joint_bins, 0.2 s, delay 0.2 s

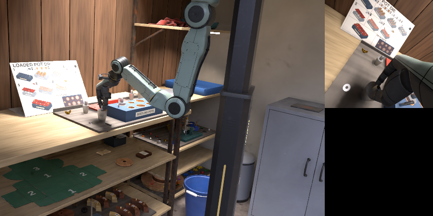R joints 3 2 120 -18 -89 25, 557 -71 95, 0 0 -100, 83 -55 0, 4, tips 20 39 149, 21 72 151, 8 52 90, -13 49 80. Torso joints 703. Base. Camera -223 1355 528, 29 -92 -25, -94 -32 8

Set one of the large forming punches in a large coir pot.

128 130 131 128 123 126 0 128 131 127 128 126 127 128 129 127 128 128 127 128 128 128 128
